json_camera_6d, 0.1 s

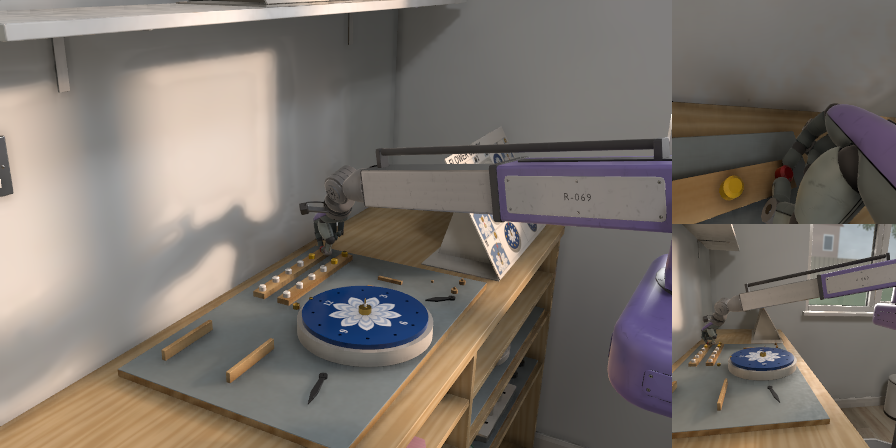R -29 68 1645, -1 94 34, -27 -33 90, 0, tips 18 34 104, 18 61 104, 6 34 82, -8 30 74, -18 32 66. Base. Camera 650, 1 -94 -34
{"arm": {"position": [-0.029, 0.068, 1.645], "rotation": [-0.962, 0.083, -0.259, -0.272, -0.330, 0.904], "gripper": 0.000, "thumb": [0.018, 0.034, 0.104], "index": [0.018, 0.061, 0.104], "middle": [0.006, 0.034, 0.082], "ring": [-0.008, 0.030, 0.074], "little": [-0.018, 0.032, 0.066]}, "base": [0.000, 0.000, 0.000]}

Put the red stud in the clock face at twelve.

{"arm": {"position": [-0.029, 0.062, 1.643], "rotation": [-0.962, 0.084, -0.259, -0.272, -0.329, 0.904], "gripper": 0.001, "thumb": [0.018, 0.035, 0.104], "index": [0.018, 0.060, 0.104], "middle": [0.006, 0.034, 0.082], "ring": [-0.008, 0.030, 0.073], "little": [-0.017, 0.032, 0.066]}, "base": [0.000, 0.000, 0.000]}
